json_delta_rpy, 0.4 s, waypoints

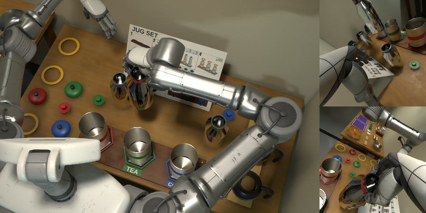R 511 41 440, 1 0 -100, 18 98 0, 49, tips 13 18 134, 26 83 135, 7 85 136, -11 77 131. L 705 326 308, -1 -1 -100, 27 96 -1, 104, tips 8 16 130, 25 -119 132, 7 -119 132, -11 -119 128. Base. Camera -18 -285 1528, 38 18 -91, 42 -91 0

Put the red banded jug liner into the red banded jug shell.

{"right": {"position": {"x": -120.1, "y": 114.1, "z": -33.5}, "rotation": {"roll": 0.3, "pitch": 0.2, "yaw": 19.5}, "grip": 0.33, "thumb": {"thumb_x": 4.0, "thumb_y": 35.0, "thumb_z": -9.0}, "index": {"index_x": -2.8, "index_y": -21.7, "index_z": -5.1}, "middle": {"middle_x": -0.4, "middle_y": -12.8, "middle_z": -2.9}, "ring": {"ring_x": 0.0, "ring_y": -0.1, "ring_z": 0.0}}, "left": {"position": {"x": 1.6, "y": 2.4, "z": -0.2}, "rotation": {"roll": 0.5, "pitch": -0.1, "yaw": 0.0}, "thumb": {"thumb_x": -0.1, "thumb_y": 0.3, "thumb_z": -0.5}, "index": {"index_x": -0.1, "index_y": 0.3, "index_z": 0.2}, "middle": {"middle_x": 0.0, "middle_y": 0.4, "middle_z": -0.1}, "ring": {"ring_x": 0.1, "ring_y": -0.1, "ring_z": 0.4}}, "base": {"forward": -0.1, "left": 0.1, "turn_left": 0.0}}
